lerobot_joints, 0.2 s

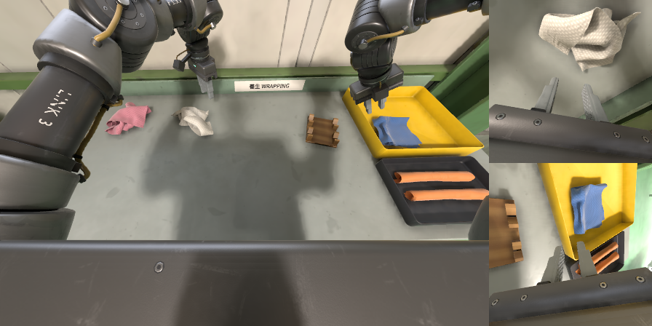R joints 125 21 -144 95 -81 12 -35, 557 -426 159, 2 -58 -82, 2 -82 58, 23. L joints 108 -5 -136 38 -73 48 83, 683 144 127, 0 0 -100, 77 64 0, 40. Torso joints 633. Base. Head 0 58. Camera 119 0 514, 53 0 -85, 0 -100 0
{"right_j1.pos": 125.4, "right_j2.pos": 20.9, "right_j3.pos": -144.3, "right_j4.pos": 94.6, "right_j5.pos": -80.6, "right_j6.pos": 11.9, "right_j7.pos": -34.8, "right_grip.pos": 21, "left_j1.pos": 107.6, "left_j2.pos": -5.4, "left_j3.pos": -136.1, "left_j4.pos": 37.9, "left_j5.pos": -72.9, "left_j6.pos": 48.0, "left_j7.pos": 83.4, "left_grip.pos": 36, "t1.pos": 632.7, "forward.pos": 0.0, "left.pos": 0.0, "turn_left.pos": 0.0, "pan.pos": 0.0, "tilt.pos": 58.0}

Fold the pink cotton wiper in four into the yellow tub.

{"right_j1.pos": 125.4, "right_j2.pos": 21.0, "right_j3.pos": -144.2, "right_j4.pos": 94.6, "right_j5.pos": -80.7, "right_j6.pos": 12.0, "right_j7.pos": -34.8, "right_grip.pos": 21, "left_j1.pos": 107.6, "left_j2.pos": -5.3, "left_j3.pos": -136.0, "left_j4.pos": 38.0, "left_j5.pos": -72.9, "left_j6.pos": 47.9, "left_j7.pos": 83.4, "left_grip.pos": 36, "t1.pos": 632.7, "forward.pos": -0.2, "left.pos": 0.0, "turn_left.pos": 0.0, "pan.pos": 0.0, "tilt.pos": 58.0}
